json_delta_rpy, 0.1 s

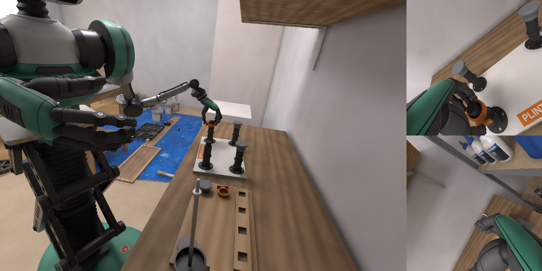R 458 -54 410, 17 99 -2, 91 -17 -39, 96, tips 15 -12 123, 21 106 124, 4 106 125, -13 107 122, -28 104 102. L 221 622 133, 1 2 -100, -86 -51 -2, 46, tips 14 -18 124, 21 -79 125, 4 -79 125, -12 -70 122, -27 -73 109. Base. Camera 748 -215 503, -51 75 -42, 80 59 9

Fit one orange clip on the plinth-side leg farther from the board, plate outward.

{"left": {"grip": 0.32}}
